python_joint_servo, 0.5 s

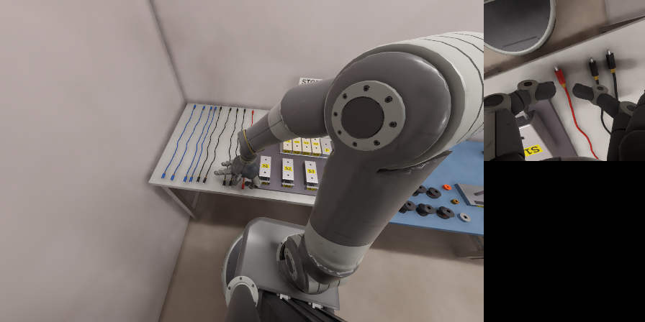R joints -23 12 15 136 -3 39 -51, 326 240 863, -9 9 -99, 31 95 6, 23, tips 0 -24 158, 30 125 157, 0 22 160, -30 125 157. Torso joints 691. Base. Head 13 57. Camera 8 172 1547, 53 12 -84, 22 -98 0
arm.servo_j([-0.394, 0.209, 0.259, 2.372, -0.047, 0.680, -0.897])
arm.gripper.move(0.023)
arm.move_thumb(0.000, -0.024, 0.158)
arm.move_index(0.030, 0.125, 0.157)
arm.move_middle(0.000, 0.022, 0.160)
arm.move_ring(-0.030, 0.125, 0.157)
torso.move(0.691)
base.move(0.000, 0.000, 0.000)
head.move(0.220, 0.997)

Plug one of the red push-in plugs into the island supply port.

arm.servo_j([-0.272, 0.326, 0.301, 2.377, 0.138, 0.593, -1.099])
